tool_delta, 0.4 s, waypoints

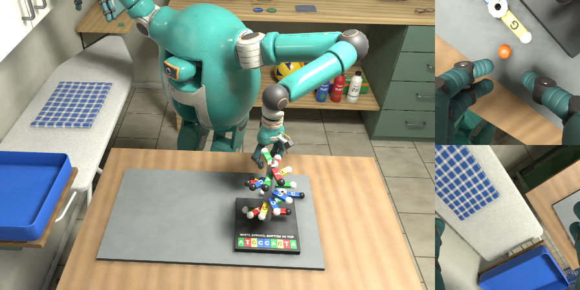R -390 491 1256, 0 100 0, 83 0 -56, 126, tips 0 -75 146, 12 74 147, -12 74 147. L 156 825 915, -1 100 1, -80 0 -60, 28, tips 0 23 145, 12 -22 147, -12 -22 147. Base. Camera 949, 0 64 77, 100 0 0

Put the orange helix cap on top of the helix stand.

R500500500 L497497593500502481499t500499500i500499500m500500500
